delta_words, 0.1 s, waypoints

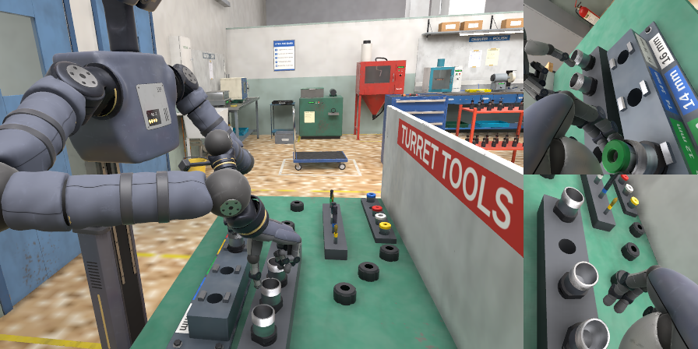R 6 367 565, 0 100 0, 71 0 70, 56, tips 15 11 125, 24 82 125, 6 82 125, -10 40 65, -21 39 59. L -78 368 778, 26 97 1, -7 1 100, 23, tips 15 -23 124, 23 -62 125, 7 -60 125, -10 -43 56, -22 -42 51. Base. Camera 494, -1 29 96, 100 4 0

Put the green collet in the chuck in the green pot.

R down 14 tipaway 0 close 10t500505500i500495500m500495500r500500500l500500500 L down 4 away 1 tipaway 0 close 13t500500500i500499500m500500500r500500500l500500500 B500500500
